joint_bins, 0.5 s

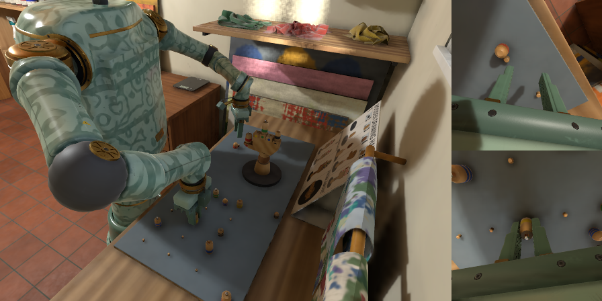R joints 84 47 -120 121 -137 74 -101, 323 -205 37, 0 0 -100, 30 96 0, 17. L joints 49 53 -68 114 95 -106 112, 376 251 63, 0 1 -100, -38 92 1, 41. Torso joints 461. Base. Camera 482 -671 617, -14 81 -58, 98 19 4

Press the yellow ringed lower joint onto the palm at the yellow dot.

161 118 147 141 161 158 120 2 128 128 128 127 128 128 127 95 128 128 128 128
